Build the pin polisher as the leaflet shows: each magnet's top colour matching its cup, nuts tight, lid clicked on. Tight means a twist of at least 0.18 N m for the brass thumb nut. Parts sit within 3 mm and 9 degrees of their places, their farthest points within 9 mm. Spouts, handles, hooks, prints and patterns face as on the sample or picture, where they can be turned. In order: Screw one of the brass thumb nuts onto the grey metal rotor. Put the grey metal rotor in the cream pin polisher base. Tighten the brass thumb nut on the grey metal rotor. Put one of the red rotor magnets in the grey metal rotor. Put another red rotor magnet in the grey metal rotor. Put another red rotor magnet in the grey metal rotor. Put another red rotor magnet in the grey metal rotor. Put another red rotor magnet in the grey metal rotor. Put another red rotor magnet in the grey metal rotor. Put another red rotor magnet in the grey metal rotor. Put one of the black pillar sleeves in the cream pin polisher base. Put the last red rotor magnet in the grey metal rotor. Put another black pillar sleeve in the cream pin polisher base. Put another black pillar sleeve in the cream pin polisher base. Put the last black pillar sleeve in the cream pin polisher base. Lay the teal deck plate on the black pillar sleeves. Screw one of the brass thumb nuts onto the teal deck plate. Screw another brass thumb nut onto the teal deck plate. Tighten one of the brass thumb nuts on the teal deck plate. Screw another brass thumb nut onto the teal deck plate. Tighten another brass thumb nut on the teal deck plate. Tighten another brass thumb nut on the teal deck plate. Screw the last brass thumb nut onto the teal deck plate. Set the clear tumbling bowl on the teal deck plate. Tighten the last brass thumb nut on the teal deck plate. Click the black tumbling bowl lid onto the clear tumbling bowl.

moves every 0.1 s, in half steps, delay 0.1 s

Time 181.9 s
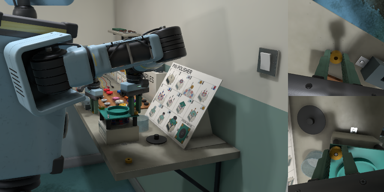C516 R493602555500600500427500431025e519526485 L439632639500600500442500581023e371539636

R500500500500382500500e502506498
R500500500500384500500
R500500500500386500500
R502500500500388500500
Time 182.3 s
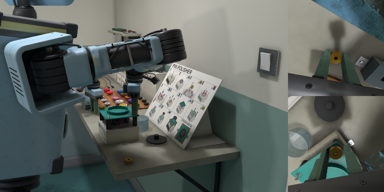C516 R493602555500600500505500400032e520528485 L439632639500600500442500581023e371539636

R502500500500388500500
R500500500500386500500
R500500500500386500500
R500500500500388500500e500502498
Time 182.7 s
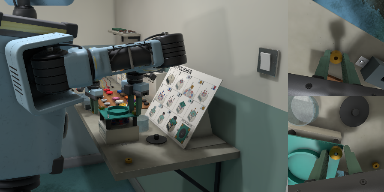C516 R493602555500600500579500438032e520530485 L439632639500600500442500581023e371539636

R500500500500388500500
R500500500502386500500
R500502500500386500500
R500500500500386500500
